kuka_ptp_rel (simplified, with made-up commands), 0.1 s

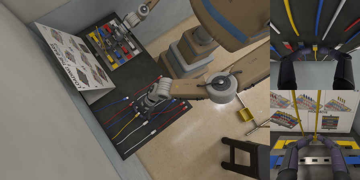R joints 19 11 -31 74 10 -23 109, 601 -191 59, 91 14 -39, 16 -99 2, 7, tips 0 -12 145, 0 12 146. L joints 75 15 -112 55 -43 -27 59, 582 264 8, 51 18 -84, -33 94 0, 19, tips 0 18 131, 0 -17 130. Torso joints 533. Base. Camera 629 321 860, -11 -22 -97, -91 42 0

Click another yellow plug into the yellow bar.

R: PTP_REL {A1 0.04, A2 -0.13, A3 0.00, A4 -0.58, A5 0.02, A6 0.49, A7 0.00}
R: GRIP(0.0)
L: PTP_REL {A1 -0.17, A2 -0.09, A3 -0.05, A4 -0.32, A5 0.22, A6 0.11, A7 -0.16}
L: GRIP(18.9)
